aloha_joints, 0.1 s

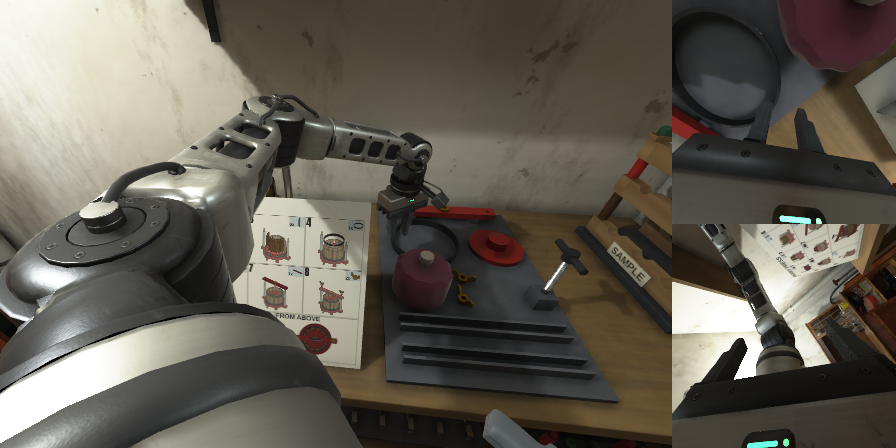R joints -11 11 -28 141 -90 72 66, 169 60 273, -25 96 11, -50 -3 -86, 110. L joints 88 57 -106 68 -84 73 -84, 500 436 85, -1 0 -100, -100 7 1, 32. Torso joints 477. Base. Head 57 38. Camera 87 73 523, 43 66 -61, 84 -54 0
[1.529, 1.003, -1.854, 1.184, -1.465, 1.274, -1.470, 0.29, -0.188, 0.191, -0.481, 2.457, -1.572, 1.252, 1.147, 1.00, 0.477, 0.000, 0.000, 0.000, 0.999, 0.661]

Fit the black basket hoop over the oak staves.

[1.510, 0.970, -1.848, 1.140, -1.464, 1.255, -1.537, 0.29, -0.189, 0.191, -0.482, 2.457, -1.572, 1.253, 1.146, 1.00, 0.477, 0.000, 0.000, 0.000, 0.998, 0.661]
